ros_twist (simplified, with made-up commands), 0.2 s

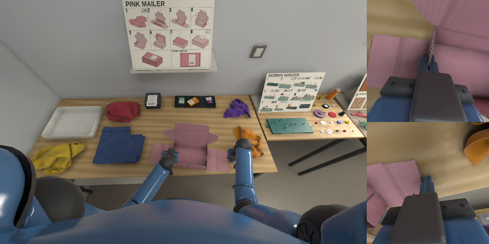R 434 -273 16, 1 1 -100, -3 -100 -1, 0. L 451 108 23, 61 -2 -79, -3 -100 0, 6. Base. Camera 98 5 918, 55 5 -83, 9 -100 0

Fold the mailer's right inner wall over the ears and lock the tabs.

right_twist: {linear: {x: -0.001, y: 0.047, z: -0.017}, angular: {x: 0.00, y: 0.00, z: 0.00}}
right_gripper: {position: 0.001}
left_twist: {linear: {x: 0.000, y: 0.000, z: 0.000}, angular: {x: 0.00, y: 0.00, z: 0.00}}
left_gripper: {position: 0.000}
cmd_vel: {linear: {x: 0.000, y: 0.000}, angular: {z: 0.00}}
